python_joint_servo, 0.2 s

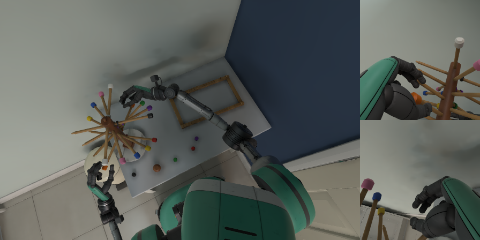R joints 59 9 -41 66 81 -44 50, 634 123 227, -20 96 -20, 95 14 -28, 14, tips 15 32 125, 24 61 126, 6 61 125, -10 40 66, -21 39 59. L joints -28 23 15 116 7 44 77, 408 288 225, 72 -68 16, -36 -55 -75, 36, tips 15 -21 125, 24 -72 126, 6 -72 125, -9 -40 66, -21 -39 60. Torso joints 239. Base. Camera 175 61 1079, 31 -14 -94, -43 -90 -1
right.servo_j([1.023, 0.149, -0.720, 1.149, 1.412, -0.771, 0.877])
right.gripper.move(0.014)
right.move_thumb(0.015, 0.032, 0.125)
right.move_index(0.024, 0.061, 0.126)
right.move_middle(0.006, 0.061, 0.125)
right.move_ring(-0.010, 0.040, 0.066)
right.move_little(-0.021, 0.039, 0.059)
left.servo_j([-0.489, 0.401, 0.264, 2.031, 0.123, 0.764, 1.342])
left.gripper.move(0.036)
left.move_thumb(0.015, -0.021, 0.125)
left.move_index(0.024, -0.072, 0.126)
left.move_middle(0.006, -0.072, 0.125)
left.move_ring(-0.009, -0.040, 0.066)
left.move_little(-0.021, -0.039, 0.060)
torso.move(0.239)
base.move(0.000, 0.000, 0.000)

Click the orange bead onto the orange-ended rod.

right.servo_j([1.024, 0.150, -0.722, 1.152, 1.406, -0.767, 0.884])
right.move_index(0.024, 0.062, 0.126)
left.servo_j([-0.473, 0.266, 0.238, 2.085, 0.115, 0.713, 1.234])
left.move_thumb(0.014, -0.021, 0.125)
